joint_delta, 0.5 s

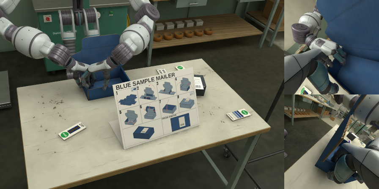R joints 63 43 -66 91 92 -61 -58, 635 -124 45, 0 1 -100, -2 100 1, 19, tips 21 37 153, 30 76 154, 5 77 155. L joints 71 16 -61 66 93 -77 -82, 719 -80 90, 5 -11 -99, 46 88 -8, 65, tips 21 -15 153, 31 -99 155, 5 -101 152. Torso joints 532. Base. Camera 1907 -371 1019, -71 33 -62, 37 93 8

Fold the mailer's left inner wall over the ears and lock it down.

R503499501497501498498501t500500500i500501500m500501500 L504495486491482501506502t500500500i499497500m501498506 T499 B500500500
